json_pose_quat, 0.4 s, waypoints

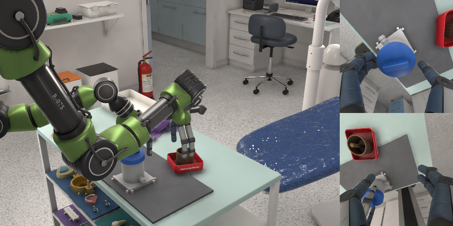R 577 -103 1041, 0 0 -100, -28 -96 0, 92, tips 0 -56 146, 12 54 147, -12 54 147. L 482 39 990, -1 0 -100, 79 -62 -1, 96, tips 0 57 146, 12 -56 147, -12 -56 146. Base. Camera -122 -976 1665, 55 73 -42, 79 -61 -3
{"right": {"position": [0.577, -0.103, 1.041], "rotation": [0.001, -0.990, 0.142, -0.002], "gripper": 0.092, "thumb": [0.000, -0.056, 0.146], "index": [0.012, 0.054, 0.147], "middle": [-0.012, 0.054, 0.147]}, "left": {"position": [0.482, 0.039, 0.990], "rotation": [0.003, -0.899, -0.437, 0.002], "gripper": 0.096, "thumb": [0.000, 0.057, 0.146], "index": [0.012, -0.056, 0.147], "middle": [-0.012, -0.056, 0.146]}, "base": [0.000, 0.000, 0.000]}

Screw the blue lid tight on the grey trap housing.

{"right": {"gripper": 0.093, "thumb": [0.000, -0.055, 0.146], "index": [0.012, 0.055, 0.147]}, "left": {"position": [0.482, 0.038, 0.983], "rotation": [0.002, -0.899, -0.437, 0.000], "gripper": 0.097, "middle": [-0.012, -0.057, 0.146]}}
